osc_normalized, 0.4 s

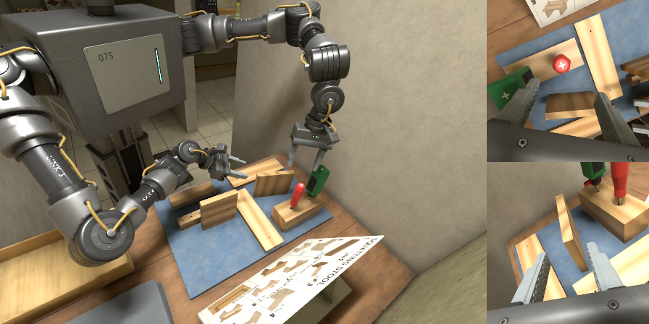R 423 143 173, 59 67 -46, 70 -70 -13, 46. L 600 195 272, 5 -18 -98, -85 -53 5, 68. Base. Camera 712 -336 723, -38 63 -68, 81 58 9

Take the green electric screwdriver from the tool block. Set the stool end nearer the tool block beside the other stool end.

[0.063, 0.143, -0.293, -0.018, -0.229, -0.132, 0.16, 0.157, 0.173, 0.058, 0.091, 0.052, 0.385, -0.23, 0.000, 0.000, 0.000]
